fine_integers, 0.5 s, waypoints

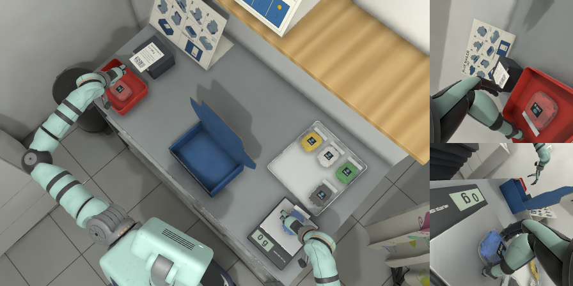R 487 -160 49, 25 2 -97, 0 100 2, 60, tips 13 3 105, 18 75 106, 3 76 105. L 436 652 122, 3 38 -93, -100 1 -3, 76, tips 13 5 104, 18 -83 105, 3 -84 105. Base. Camera 195 -138 1511, 21 24 -95, 69 -73 -3
48697,-16047,4875,91,28892,238,6010,1268,264,10481,1796,7507,10577,306,7560,10502,43588,65153,12187,-19909,20062,3631,7589,1261,510,10449,1783,-8310,10546,288,-8368,10498,0,0,0

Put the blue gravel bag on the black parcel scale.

48736,-16065,4892,95,28891,234,6566,1239,-60,10457,1803,7749,10567,304,7914,10515,43592,65152,12172,-19912,20066,3635,7628,1289,532,10447,1778,-8313,10544,294,-8385,10498,1,-15,1
